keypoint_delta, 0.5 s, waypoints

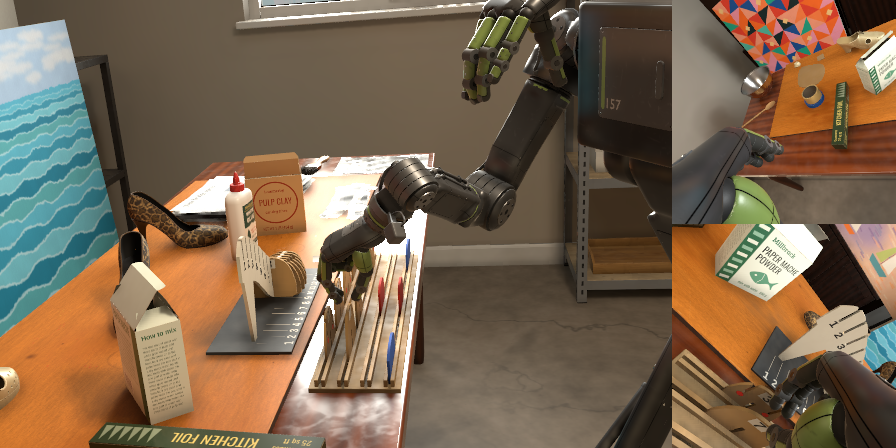R -23 509 1192, -3 98 21, -99 -6 13, 12, tips 15 33 124, 24 61 126, 6 61 126, -10 40 66, -21 39 59. L 194 142 900, 0 100 0, 92 0 38, 96, tips 15 12 123, 21 -106 124, 4 -106 125, -13 -107 122, -28 -104 102. Base. Camera 625, -3 31 95, 100 8 0

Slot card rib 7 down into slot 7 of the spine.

R500532501490499501510501499t500504500i500493500m500494500r500500500l500500499 L500500500 B500500500
